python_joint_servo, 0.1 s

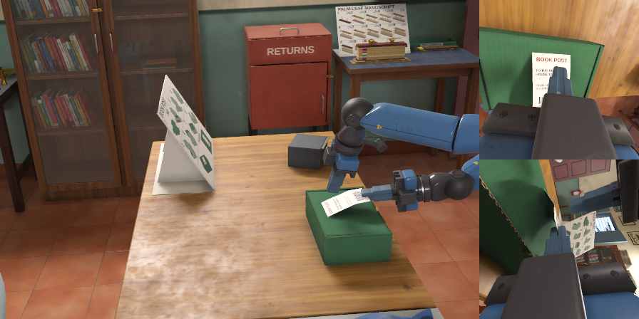R joints -23 -15 90 -99 -33 15, 517 -163 113, 98 -18 -14, 13 -2 99, 0. L joints -33 40 54 7 -78 31, 603 -162 142, 16 -26 -95, -5 -97 26, 0. Torso joints 737. Base. Camera 915 1076 788, -6 -91 -41, -100 8 -4
right.servo_j([-0.398, -0.266, 1.578, -1.722, -0.578, 0.267])
right.gripper.move(0.000)
left.servo_j([-0.581, 0.700, 0.950, 0.131, -1.365, 0.546])
left.gripper.move(0.000)
torso.move(0.737)
base.move(0.000, 0.000, 0.000)

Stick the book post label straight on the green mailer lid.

right.servo_j([-0.400, -0.253, 1.517, -1.790, -0.588, 0.349])
left.servo_j([-0.582, 0.701, 0.888, 0.132, -1.303, 0.538])
